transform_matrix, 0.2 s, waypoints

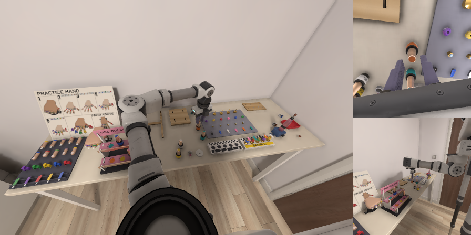R 729 -248 89, 0 0 -100, 33 -95 0, 32. Base. Head -10 45. Camera 251 -14 627, 70 -12 -71, -17 -98 0
matrix: 0.946 0.325 -0.001 0.729 0.325 -0.946 -0.003 -0.248 -0.002 0.002 -1.000 0.089; gripper: 0.032
base: 0.000 0.000 0.000
head: -0.175 0.784

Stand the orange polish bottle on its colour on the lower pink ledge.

matrix: 0.946 0.325 0.003 0.732 0.325 -0.946 -0.004 -0.246 0.002 0.005 -1.000 0.069
